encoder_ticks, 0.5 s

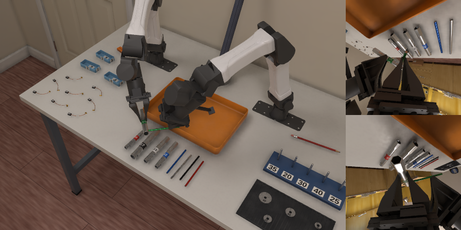R joints 26 15 101 26 72 -13, 442 -68 87, 39 52 -76, -72 68 10, 17. L joints 27 20 90 39 69 -8, 427 45 104, 26 -55 -80, 69 68 -24, 5. Camera 1043 481 958, -56 -39 -73, -58 82 0
2343,2221,3202,2345,2872,1902,17,2360,2271,3073,2496,2827,1962,5

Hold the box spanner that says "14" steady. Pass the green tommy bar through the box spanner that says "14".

2343,2221,3202,2345,2873,1902,7,2368,2320,3006,2511,2829,1968,0
